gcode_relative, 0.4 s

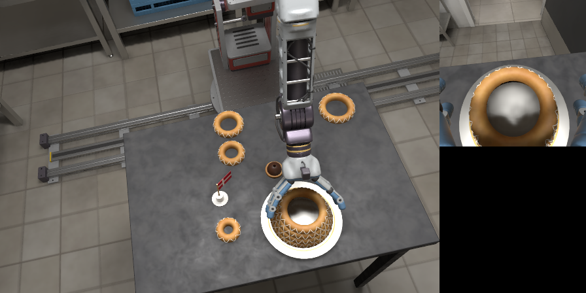R 902 -62 100, 74 -6 -67, -8 -100 0, 126, tips 19 -90 137, 18 89 137, -18 89 138, -18 -89 137. Camera 1222 -245 1075, -49 0 -87, 18 98 -10

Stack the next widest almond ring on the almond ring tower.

G91 G1 X-44.8 Y29.3 Z23.4 A-0.1 B1.7 C2.3 S126.1
M100 (thumb) 0.0 10.2 6.3
M100 (index) 0.0 -11.0 6.6
M100 (middle) 0.0 -10.9 6.7
M100 (ring) 0.0 11.4 6.9
